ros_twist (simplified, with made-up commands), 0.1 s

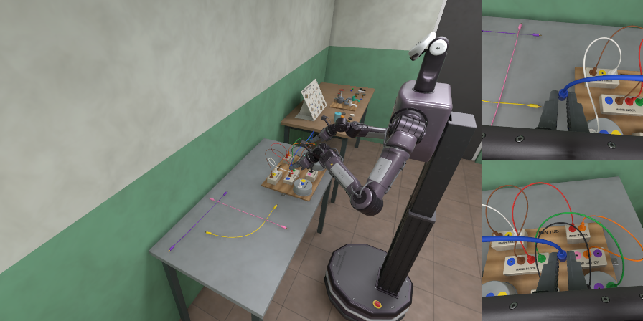R 528 -167 256, 73 0 -68, 0 -100 0, 11. L 528 162 257, 73 1 -68, 0 -100 -1, 11. Base. Camera 122 1290 1095, 45 -70 -56, -85 -52 -4

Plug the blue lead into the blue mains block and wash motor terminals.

right_twist: {linear: {x: 0.061, y: -0.016, z: 0.025}, angular: {x: 0.00, y: 0.19, z: 0.00}}
right_gripper: {position: 0.006}
left_twist: {linear: {x: 0.026, y: -0.123, z: 0.002}, angular: {x: 0.00, y: 0.00, z: 0.00}}
left_gripper: {position: 0.000}
cmd_vel: {linear: {x: 0.000, y: 0.000}, angular: {z: 0.00}}
